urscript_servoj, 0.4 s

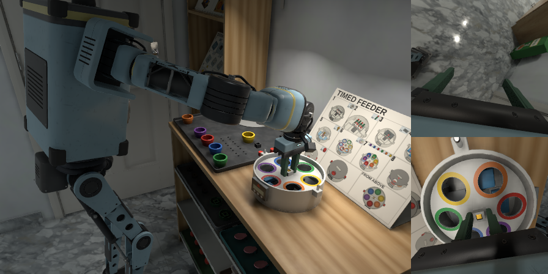R joints 76 79 -84 84 88 -70 -75, 396 -574 880, -1 1 -100, -99 17 1, 31. L joints 30 18 -119 36 -91 45 -122, -17 321 458, -62 17 -76, -26 87 41, 110. Torso joints 495. Base. Camera -340 -1046 1454, 56 68 -47, 77 -64 -1
servoj([1.3338, 1.3752, -1.4645, 1.4619, 1.5311, -1.2218, -1.3142]) # right
rq_move(184) # right
servoj([0.5160, 0.3190, -2.0773, 0.6276, -1.5878, 0.7836, -2.1258]) # left
rq_move(0) # left
set_torso([0.495])
set_base([0.000, 0.000, 0.0000])

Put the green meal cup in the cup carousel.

servoj([1.3853, 1.4288, -1.4141, 1.5935, 1.5195, -1.3256, -1.1853]) # right
rq_move(177) # right
servoj([0.5156, 0.3189, -2.0770, 0.6268, -1.5875, 0.7832, -2.1268]) # left
